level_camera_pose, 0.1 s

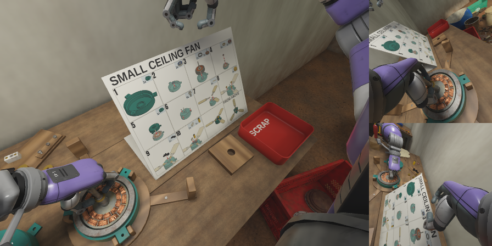R 13 166 418, 0 100 0, -100 0 -5, 16, tips 17 25 106, 17 69 108, 6 43 74, -10 40 66. L -188 405 134, 0 100 0, -67 0 -74, 9, tips 18 -30 106, 18 -64 108, 6 -44 65, -10 -42 58. Base. Head -40 49. Camera 488, 0 76 65, 100 0 0
R503542355500600500400500495016t500500500i500500500m500500500r500500500 L453601284500600500433500426009t500500500i500500500m500500500r500500500 B500500500 E500500

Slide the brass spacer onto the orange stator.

L453603284501600496433497426006t500498499i500503499m500500502r500500502
